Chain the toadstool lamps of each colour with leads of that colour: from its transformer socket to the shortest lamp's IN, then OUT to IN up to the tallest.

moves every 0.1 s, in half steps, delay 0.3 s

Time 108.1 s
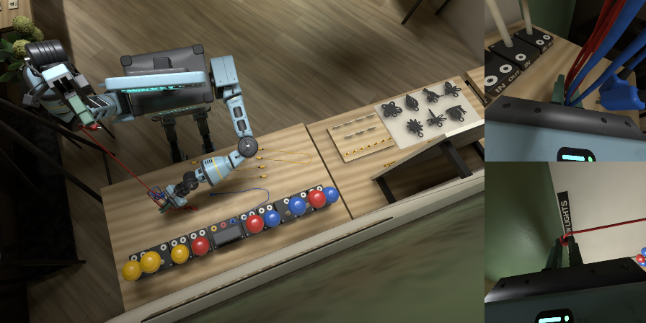C570 R424634316560505420493600501013e362704364 L414830305433547443436500577006e517788373

L500512498502500499500
L500512498
L500504500
hold
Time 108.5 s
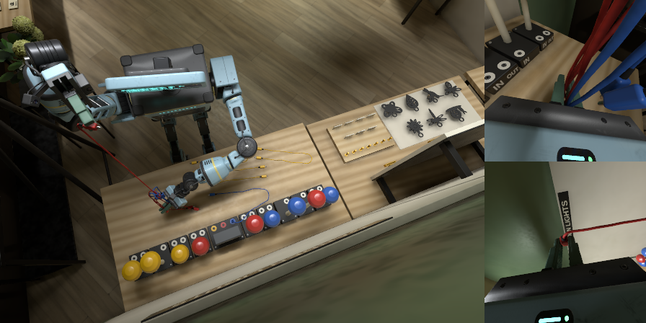C570 R424634316560505420493600501013e362704364 L413832305433549444436500577006e516789373

hold
hold
hold
L500504500500500498500
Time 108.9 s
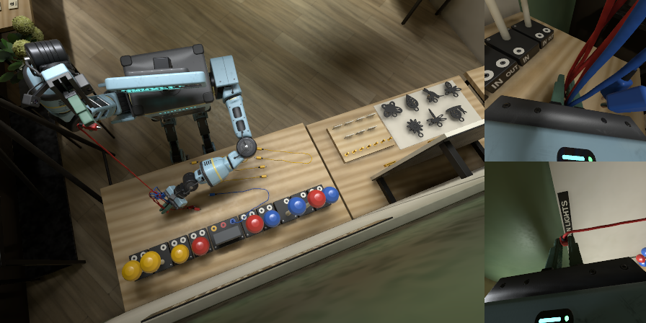C570 R424634316560505420493600501013e362704364 L413833305433550444436500577006e516789373

L502508500501500496500
L502512500503500497500
L501514502505500495500
L500514502505500495500
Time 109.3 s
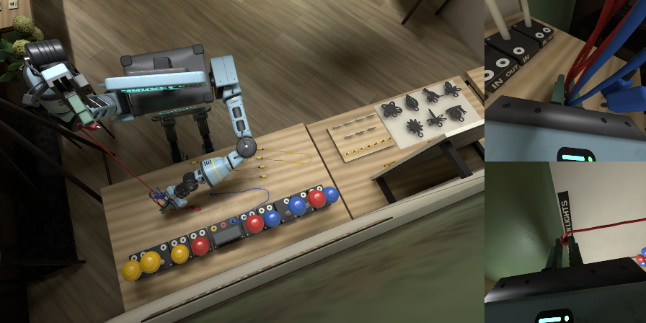C570 R424634316560505420493600501013e362704364 L414834305434550445436500577006e516788373

L500514502503500495500
L502516500503500495500
L504516501503498495500e493486496
L504516501505498495500e493488496
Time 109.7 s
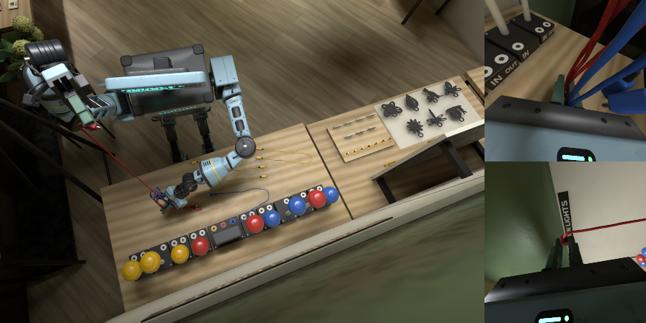C570 R424634316560505420493600501013e362704364 L414836305436554446436500577006e515786372

L501516502505500495500e493492496
L501516502503500495500
L501516502503500495500
L501518502505500495500
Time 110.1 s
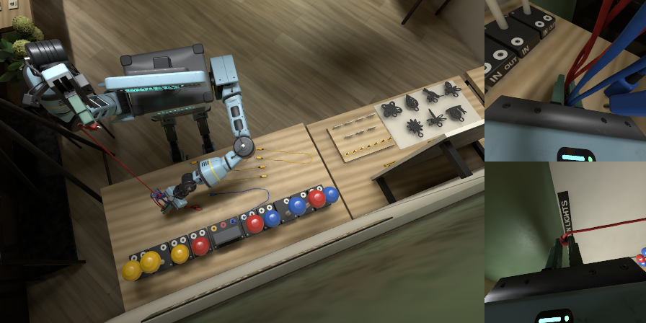C570 R424634316560505420493600501013e362704364 L414838306438558447435500576006e513783371

L502516500505500495490
L502514500503500495500
L501516502503500495500
L500516502505500495500
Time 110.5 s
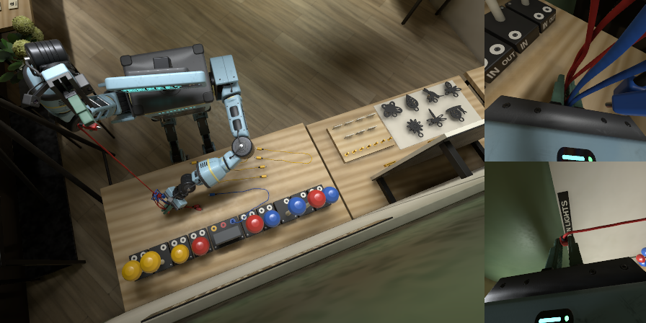C570 R424634316560505420493600501013e362704364 L415841306440562449435500576006e511782370

L501516502505500495500
L502518500503500495500
L504522501506500493500
L501524502506500493500
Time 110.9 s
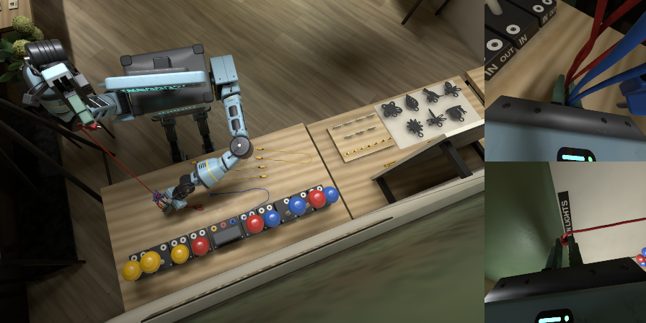C570 R424634316560505420493600501013e362704364 L415843306443566451435500576005e509780369

L501526502506500493500
L503528503506500493500
L506528501506500493500
L506528499
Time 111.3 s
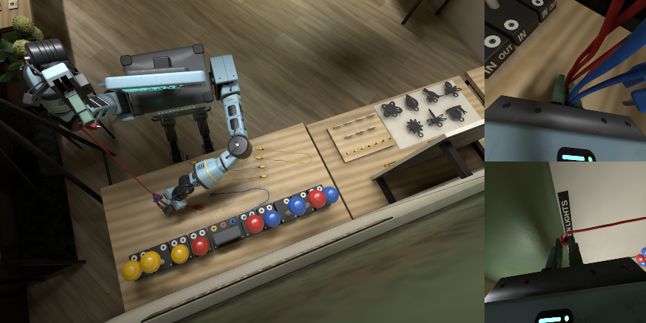C570 R424634316560505420493600501013e362704364 L415844307445569453435500576005e508778368

R501500496 L500498498500500500500
hold
hold
hold
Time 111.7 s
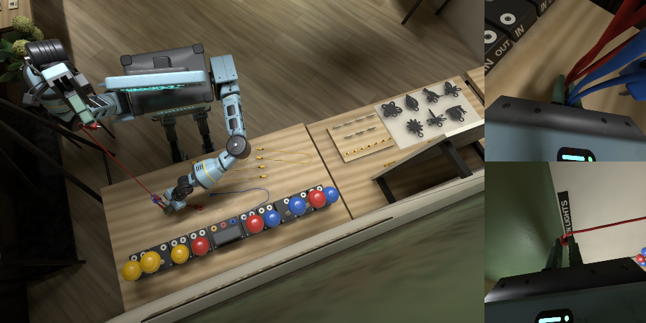C570 R424635316560505420493600501013e362704364 L415846307446572455436500577005e506777368

hold
hold
R500500500
hold
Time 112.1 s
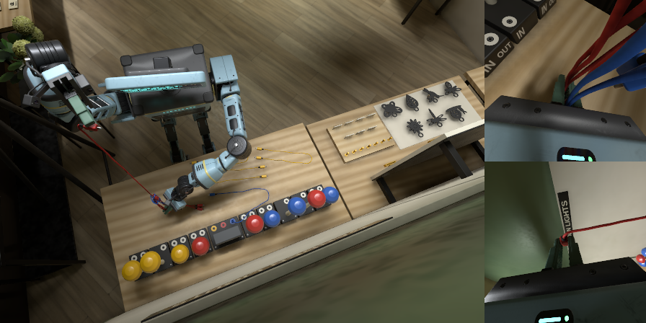C570 R424635316560505420493600501013e362704364 L415844307446571455436500577005e507777368

hold
hold
hold
hold
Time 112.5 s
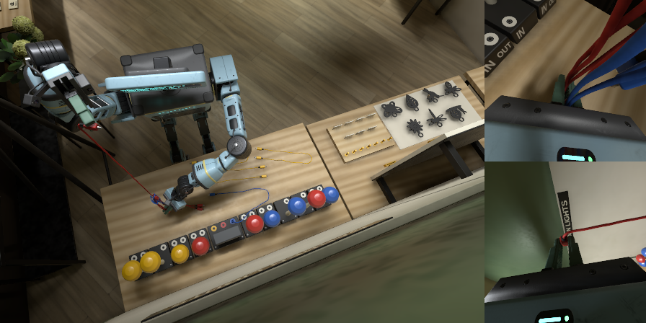C570 R424635316560505420493600501013e362704364 L415845307446571455436500577005e507777368

hold
hold
hold
hold
